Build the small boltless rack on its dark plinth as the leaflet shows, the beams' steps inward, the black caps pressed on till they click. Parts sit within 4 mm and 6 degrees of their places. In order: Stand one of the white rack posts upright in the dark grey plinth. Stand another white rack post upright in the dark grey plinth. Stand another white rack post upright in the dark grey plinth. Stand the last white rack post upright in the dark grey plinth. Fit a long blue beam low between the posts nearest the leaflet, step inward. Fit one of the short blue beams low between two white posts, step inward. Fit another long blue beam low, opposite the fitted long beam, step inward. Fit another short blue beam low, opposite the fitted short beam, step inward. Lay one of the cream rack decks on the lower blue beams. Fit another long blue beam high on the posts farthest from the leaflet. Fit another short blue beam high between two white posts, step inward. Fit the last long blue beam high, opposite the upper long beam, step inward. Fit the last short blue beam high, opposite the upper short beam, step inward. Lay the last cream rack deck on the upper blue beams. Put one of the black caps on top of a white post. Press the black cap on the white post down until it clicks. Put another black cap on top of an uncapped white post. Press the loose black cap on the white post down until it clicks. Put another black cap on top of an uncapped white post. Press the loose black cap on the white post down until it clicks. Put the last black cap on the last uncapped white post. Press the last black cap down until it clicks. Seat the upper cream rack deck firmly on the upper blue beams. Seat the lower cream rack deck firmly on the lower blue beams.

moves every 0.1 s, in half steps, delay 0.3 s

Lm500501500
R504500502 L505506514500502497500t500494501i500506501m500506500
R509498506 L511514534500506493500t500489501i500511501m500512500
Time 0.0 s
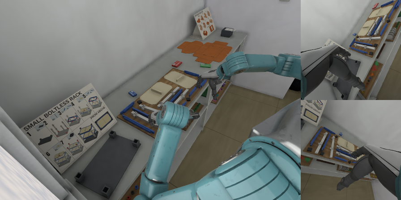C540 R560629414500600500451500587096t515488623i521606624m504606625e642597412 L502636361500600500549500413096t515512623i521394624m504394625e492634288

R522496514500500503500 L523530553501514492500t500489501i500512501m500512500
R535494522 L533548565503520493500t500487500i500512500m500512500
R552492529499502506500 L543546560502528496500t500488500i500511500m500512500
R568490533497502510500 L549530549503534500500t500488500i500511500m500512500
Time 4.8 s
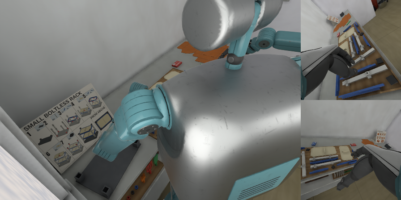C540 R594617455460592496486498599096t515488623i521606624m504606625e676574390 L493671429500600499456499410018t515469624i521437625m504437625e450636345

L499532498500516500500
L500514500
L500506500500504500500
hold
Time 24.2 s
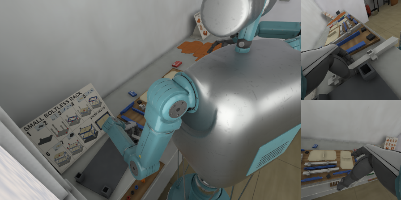C540 R588617482461592490470498595096t515488623i521606624m504606625e680574431 L465700405515598492454500411022t516471624i521434625m504434626e484646333

Lt499492501m500505500
Lt498493501
Li500504500m500504500
Li500506499m500505499
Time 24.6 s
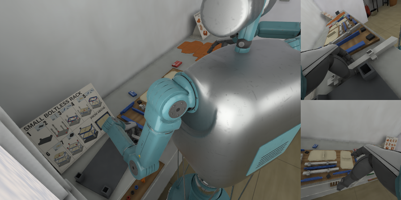C540 R588617482461592490470498595096t515488623i521606624m504606625e680574431 L465701405516598491454500411019t515470624i521436625m504436625e484646333

Li499508499m500507498
Li499509498m500508497
Li499510497m500509496
Li499510496m501509495
Li500508496
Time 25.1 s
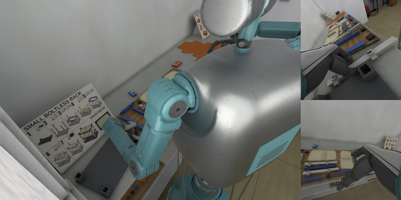C540 R588617482461592490470498595096t515488623i521606624m504606625e680574431 L465701405516598492454500411015t515469626i521439626m504439626e484646333

hold
hold
Lt501493498i500497501m499497501
Lt500507499i500502501m499501502
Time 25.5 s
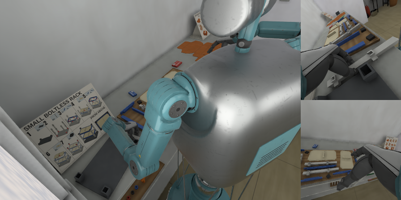C540 R588617482461592490470498595096t515488623i521606624m504606625e680574431 L465701406516598492454500411015t515471626i521441625m505441624e484646333

Lt500510499i500507500m499502503
Lt499515500i500511499m499507502
Lt499517501i499512498m500509500
Lt498517501i499511497m501508497
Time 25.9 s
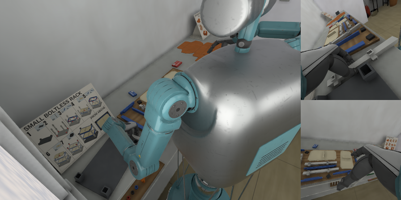C540 R588617482461592490470498595096t515488623i521606624m504606625e680574431 L465701406516598492454500411017t515471625i521440626m504439627e484646333

Lt498514502i499507497m502505495
Lt498508502i499498499m502496497
Lt498505502i499489501m502490499
Lt497504501i499489500m501488498
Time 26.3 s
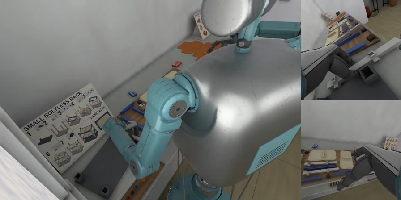C540 R589617482461592490470498595096t515488623i521606624m504606625e680574431 L466701406516598492454501411016t515478625i521447625m504446626e485646333

Lt496506501i500489500m500494500
Lt494507501i501499500m499502501
Lt494507500i501504500m498506502
Lt493507500i501507500
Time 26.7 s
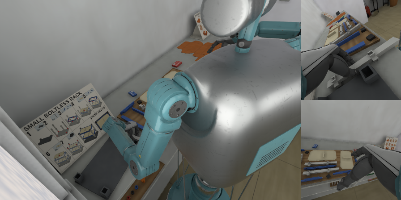C540 R588617482461592490470498595096t515488623i521606624m504606625e680574431 L465701406516598492454500411024t515475627i520436625m506435623e484646333

Li500505500
L498506501t495507500i500503500
L500506503t496507500m501502500
L501504504t498507500m501501500
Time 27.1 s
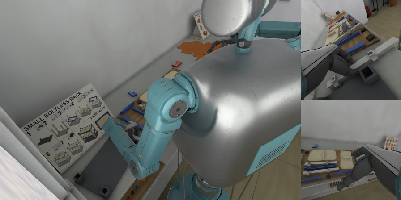C540 R588617482461592490470498595096t515488623i521606624m504606625e680574431 L466701406516598492454500411019t513475627i521440626m504441626e484646333

L501504504t500506500
Lt502505500
Lt503504500
Lt503504500m499500500
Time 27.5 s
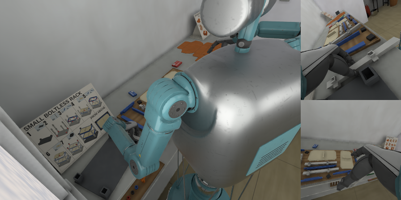C540 R588617482461592490470498595096t515488623i521606624m504606625e680574431 L466701407516598492454500411021t512478628i521442626m505442626e485646333

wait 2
Lt498514500i500498500m500497500
Lt497514499
Lt496514499i500498500
Lt495512499
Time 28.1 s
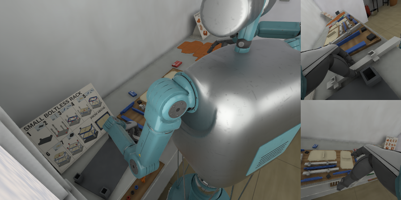C540 R588617482461592490470498595096t515488623i521606624m504606625e680574431 L466701407516598492454500411023t514480628i521441626m504442626e484646334

Lt495509499
Lt495507499
hold
Lt496507499
